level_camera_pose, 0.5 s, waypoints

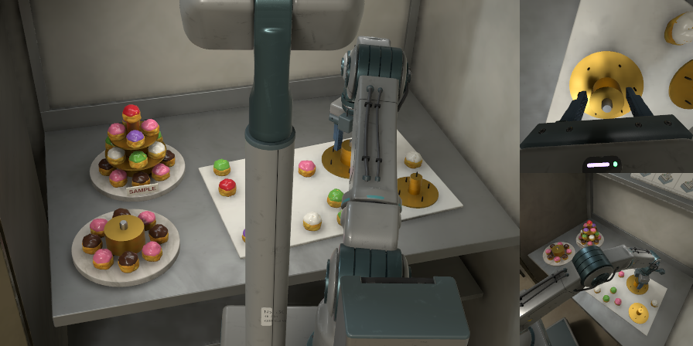R 226 1030 1436, 1 100 -1, 76 -1 -65, 67. Camera 1068, 1 61 79, 100 -1 0
R557758609501600499576499435067

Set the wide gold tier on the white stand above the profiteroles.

R557758609500600500576500435038
